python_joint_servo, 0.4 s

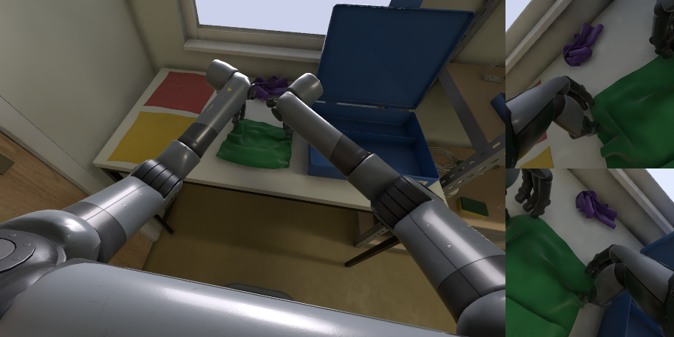R joints 51 14 -47 65 29 -73 46, 678 -18 832, -20 -1 -98, 98 6 -20, 34, tips 16 21 123, 26 72 125, 6 72 125, -15 72 121. L joints 42 13 -18 63 18 -75 19, 702 171 831, -21 2 -98, -98 6 21, 35, tips 17 -21 124, 26 -72 125, 6 -73 124, -15 -72 121. Torso joints 654. Base. Head 10 56. Camera 120 12 1396, 55 10 -83, 17 -99 0
right.servo_j([0.899, 0.244, -0.828, 1.132, 0.503, -1.273, 0.798])
right.gripper.move(0.034)
right.move_thumb(0.016, 0.021, 0.123)
right.move_index(0.026, 0.072, 0.125)
right.move_middle(0.006, 0.072, 0.125)
right.move_ring(-0.015, 0.072, 0.121)
left.servo_j([0.740, 0.227, -0.314, 1.107, 0.308, -1.317, 0.324])
left.gripper.move(0.035)
left.move_thumb(0.017, -0.021, 0.124)
left.move_index(0.026, -0.072, 0.125)
left.move_middle(0.006, -0.073, 0.124)
left.move_ring(-0.015, -0.072, 0.121)
torso.move(0.654)
base.move(0.000, 0.000, 0.000)
head.move(0.173, 0.978)

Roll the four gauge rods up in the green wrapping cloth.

right.servo_j([0.893, 0.244, -0.830, 1.133, 0.500, -1.269, 0.800])
right.gripper.move(0.035)
right.move_thumb(0.017, 0.021, 0.123)
right.move_ring(-0.015, 0.073, 0.121)
left.servo_j([0.740, 0.226, -0.315, 1.103, 0.308, -1.313, 0.324])
left.move_index(0.026, -0.073, 0.125)
